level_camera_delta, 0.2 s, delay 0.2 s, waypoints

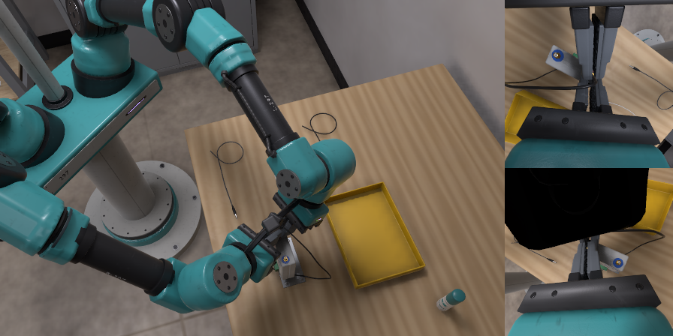R -6 792 294, 54 57 62, 75 0 -66, 2. L 23 807 321, -39 88 -27, -58 0 81, 7. Camera 939, -5 87 50, 100 6 0

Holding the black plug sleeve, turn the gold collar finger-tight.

R500500500500500500498 L500501500500505499504
